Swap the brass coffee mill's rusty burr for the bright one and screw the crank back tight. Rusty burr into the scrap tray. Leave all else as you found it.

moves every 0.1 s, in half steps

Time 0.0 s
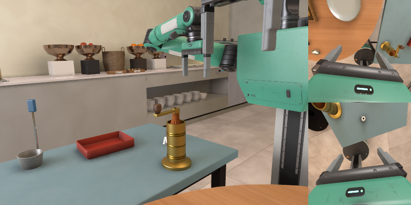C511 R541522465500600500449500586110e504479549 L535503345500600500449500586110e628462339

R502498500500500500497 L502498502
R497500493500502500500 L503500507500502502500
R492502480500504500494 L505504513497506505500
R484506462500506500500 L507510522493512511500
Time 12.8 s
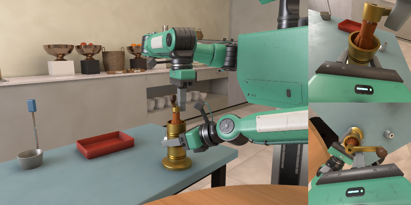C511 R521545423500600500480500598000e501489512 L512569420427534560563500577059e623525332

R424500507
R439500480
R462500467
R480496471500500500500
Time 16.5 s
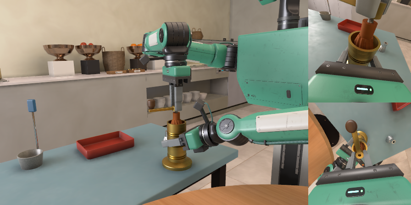C511 R518542415501600500469500595024e503488507 L512570420427534560563500577059e622525332

R502488502500474500500
R499476504500484500500
R492464508
R474466525
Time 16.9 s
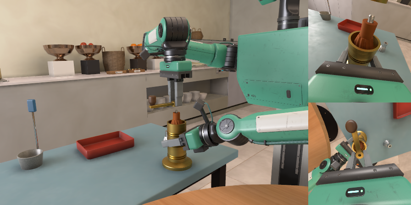C511 R517537416501600500457500590024e503487507 L512570420427534560563500577059e623525332

R449482546
R436514555500500498500
R439552552
R452580540502500498500
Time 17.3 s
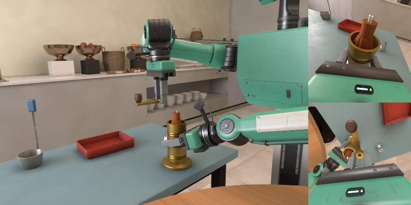C511 R505540425502600500457500590024e500490518 L512570420427534560563500577059e623525332

R466594531502500498500
R473598527500500498500
R473602527500500498500e494550517
R473602527500500498500e496544516
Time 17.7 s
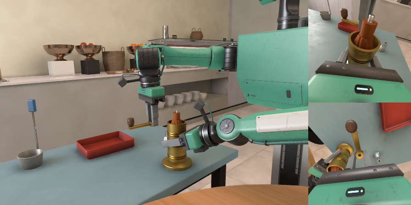C511 R498561431504600502457500590024e499500523 L512570420427534560563500577059e623525332

R474600525500500498500
R479594520
R487584511
R497566505
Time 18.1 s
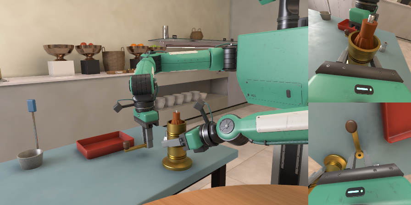C511 R494581435505600502457500590024e499510525 L512570420427534560563500577059e623525332

R502544502
R500524500
R502510500500500500500
hold
